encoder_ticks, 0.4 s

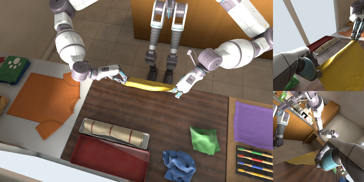R joints 99 55 -83 94 143 -70 -99, 643 -151 936, -4 47 -88, -45 78 43, 0, tips 20 53 153, 31 66 156, 6 61 155. L joints 62 57 -38 125 56 -64 38, 641 165 932, -1 -26 -97, -94 34 -8, 0, tips 21 -48 154, 31 -62 155, 5 -58 153. Torso joints 435. Base. Camera 1101 118 1812, -42 -17 -89, -26 96 -7
3176,2677,1108,3121,3679,1256,919,0,20,53,153,31,66,156,6,61,155,2756,2696,1610,3475,2689,1325,2478,0,21,-48,154,31,-62,155,5,-58,153,435,0,0,2048

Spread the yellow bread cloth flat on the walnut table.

3171,2639,1101,3053,3677,1237,889,0,25,82,140,29,43,145,7,50,149,2765,2652,1596,3432,2627,1282,2546,0,25,-81,140,28,-41,145,7,-51,149,435,0,0,2048
